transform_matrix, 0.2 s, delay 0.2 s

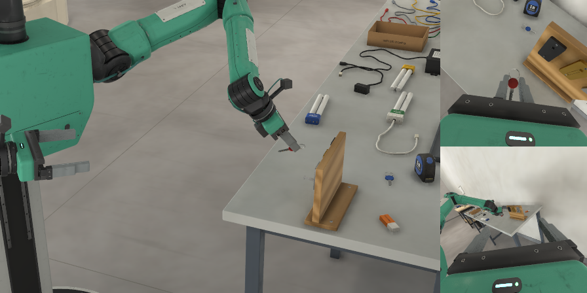R 460 -98 1152, 35 93 -7, 93 -35 -13, 110. L 497 535 960, 34 54 -77, 84 -54 0, 23. Base. Camera 1593 -781 1825, -64 62 -46, 69 72 1
right matrix: 0.151 0.925 0.348 0.460 0.020 -0.355 0.935 -0.098 0.988 -0.134 -0.072 1.152; gripper: 0.110
left matrix: 0.418 0.842 0.341 0.497 0.650 -0.539 0.535 0.535 0.634 -0.003 -0.773 0.960; gripper: 0.023
base: 0.000 0.000 0.000

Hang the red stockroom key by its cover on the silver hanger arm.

right matrix: 0.150 0.926 0.348 0.460 0.019 -0.354 0.935 -0.098 0.988 -0.134 -0.070 1.153
left matrix: 0.570 0.570 0.593 0.542 0.400 -0.822 0.406 0.444 0.718 0.006 -0.696 0.980; gripper: 0.018
